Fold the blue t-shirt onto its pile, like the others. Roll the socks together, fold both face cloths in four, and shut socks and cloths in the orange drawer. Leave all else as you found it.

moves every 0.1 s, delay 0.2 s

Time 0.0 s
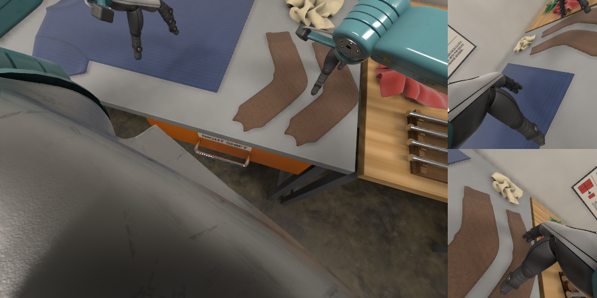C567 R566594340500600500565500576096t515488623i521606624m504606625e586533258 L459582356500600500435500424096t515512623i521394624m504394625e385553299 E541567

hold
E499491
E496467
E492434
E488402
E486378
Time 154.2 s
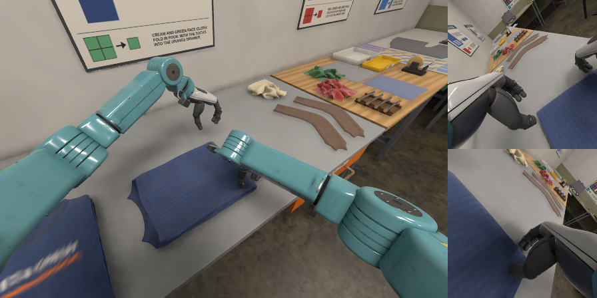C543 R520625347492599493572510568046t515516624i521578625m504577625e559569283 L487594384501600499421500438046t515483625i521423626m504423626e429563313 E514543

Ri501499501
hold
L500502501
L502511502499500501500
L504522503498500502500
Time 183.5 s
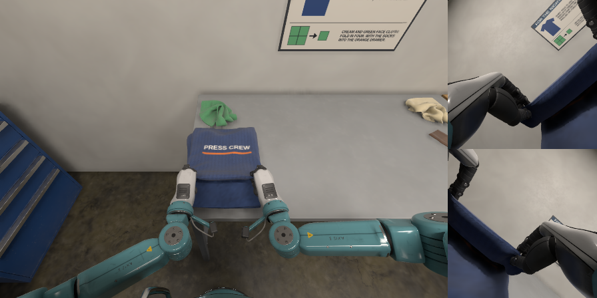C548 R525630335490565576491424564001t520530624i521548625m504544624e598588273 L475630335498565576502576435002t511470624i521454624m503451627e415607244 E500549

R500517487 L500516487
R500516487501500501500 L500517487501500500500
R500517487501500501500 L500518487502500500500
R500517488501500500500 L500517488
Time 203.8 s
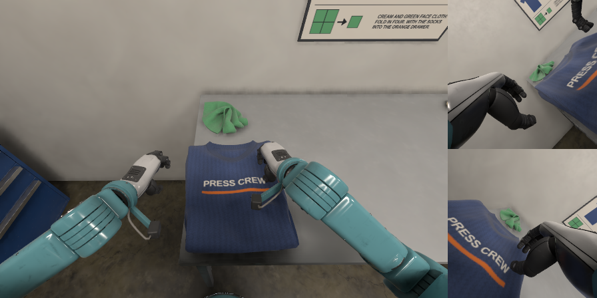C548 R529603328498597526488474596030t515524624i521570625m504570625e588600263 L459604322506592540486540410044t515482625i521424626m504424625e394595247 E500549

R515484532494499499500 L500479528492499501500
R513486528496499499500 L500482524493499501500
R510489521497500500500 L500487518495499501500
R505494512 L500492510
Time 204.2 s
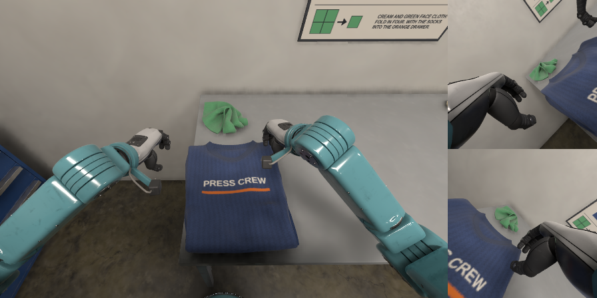C548 R533598339498598517486483598030t515524624i521570625m504570625e588595272 L459597332504595530487530406044t515482625i521424626m504424625e398592260 E500549

hold
hold
hold
R500500500
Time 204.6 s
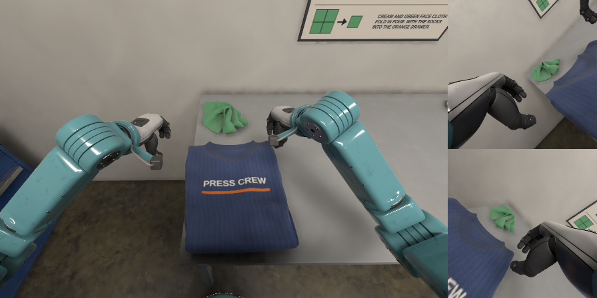C548 R536595345498599514486485598030t515524624i521570625m504570625e587591276 L459593337503597526487526404044t515482625i521424626m504424625e401590267 E500549

hold
hold
L499501500
hold
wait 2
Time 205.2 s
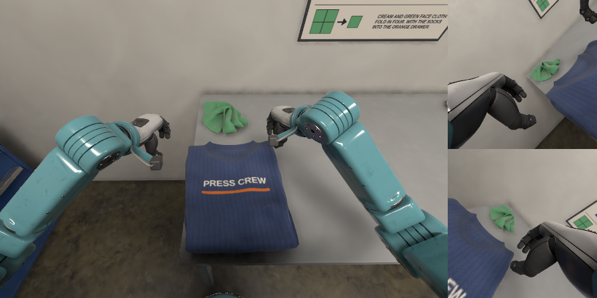C548 R536595345498599515486485598030t515524624i521570625m504570625e587591276 L459593337503597526487526404044t515482625i521424626m504424625e401590267 E500549

R503500504499500500500t500495500i500505500m500505500 L505500509498499500500t500501500i500499500m500499500
R506500510498500500500t500492500i500508500m500508500 L510500519497497500500
R510500516498501500500 L515501528496495500500
R511500519497501500500 L518502534496494500500
R512500521497501499500 L520502537495494500500
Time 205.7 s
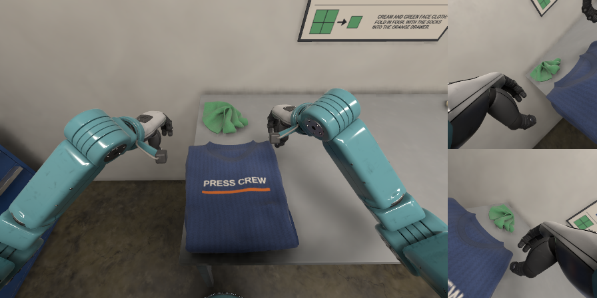C548 R538595348498599513486487598042t515519624i521575625m504576625e587590277 L461593342503597523490523403045t515483625i521423626m504423625e407590273 E500549

R511500521497501499500 L521502537495493500500
R511500521498501500500 L522503536495493500500
R512500522498501500500 L522504535495494500500e532483525
R512500522497501500500 L522505534496494500500
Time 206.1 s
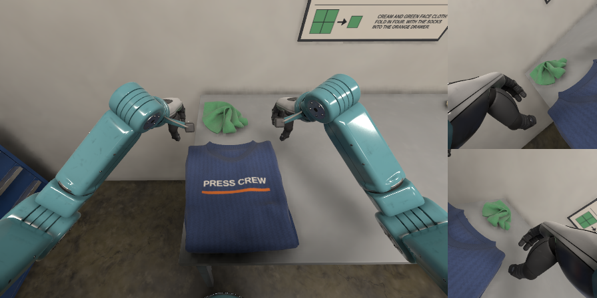C548 R542595357499600508488492599046t515517624i521577625m504578625e587586282 L470594357501599515500515401045t515483625i521423626m504423625e422585285 E500549

R512500523498501500500 L523506534496495500500
R512501523498501500500 L524508533496496500500
R512503523498501499500 L524511533496496500500
R511504523498501499500 L524514532496496499500
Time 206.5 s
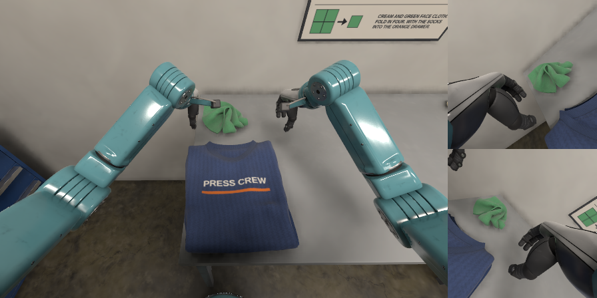C548 R548595366499600505489495599046t515517624i521578625m504578625e585581286 L479597371500600507507507401045t515483625i521423626m504423625e437577294 E500549

R510505522 L524515530497496499500e536465514
R509504518499501500500 L520513524498497499500e530464511
R506503512 L512509517499498499500e524472507
R503501506 L506505509e514485503
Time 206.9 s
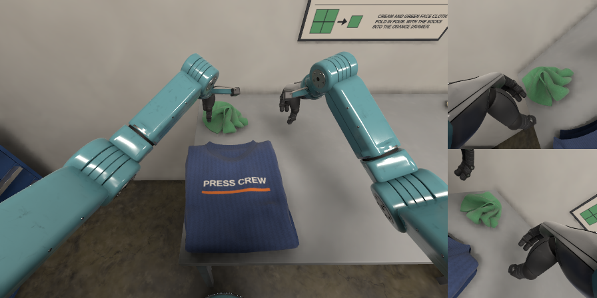C548 R552597375500600501490499600046t515517624i521578625m504578625e583577290 L489603384500600501513501401045t515483625i521423626m504423625e452563300 E500549

R501500502
hold
R500500500500500500500
L500500500500499500500
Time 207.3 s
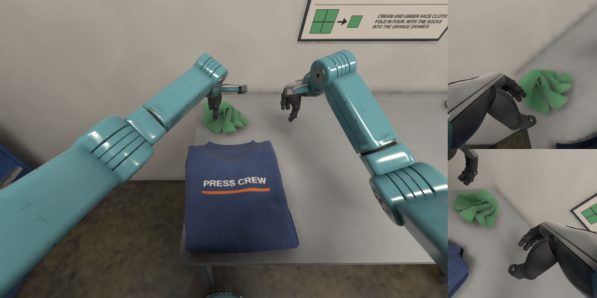C548 R553598378500600501491499600046t515517624i521578625m504578625e582576291 L492604387500600500514500401045t515483625i521423626m504423625e456558300 E500549

L500500500
hold
L499501500
R500506501e499506501 L500507500e501510500
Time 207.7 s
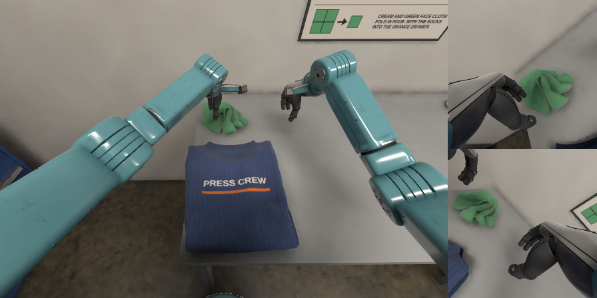C548 R553598378500600501491499600046t515517624i521578625m504578625e582576291 L492604387500600500515500401045t515483625i521423626m504423625e456559300 E500549

R500516501e497518502 L500516501e503523500
R500525501499500500500e496528502 L501524501e503533501
R500527501e496531502 L500527501e503537501
R500524500e497530502 L500524500e503536500
